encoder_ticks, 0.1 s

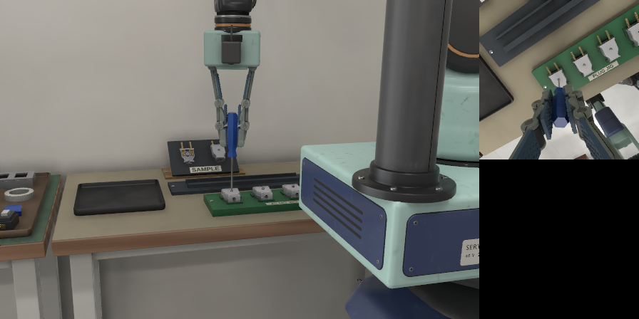R joints -59 30 -45 114 29 48 15, 424 169 986, -2 1 -100, -30 -96 0, 17. Torso joints 409. Base. Camera -486 393 1179, 94 -24 -25, -25 -97 1
1372,2391,1537,3351,2382,2598,2217,17,409,0,0,2048

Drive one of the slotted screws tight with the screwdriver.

1319,2417,1465,3359,2438,2610,2502,0,409,0,0,2048
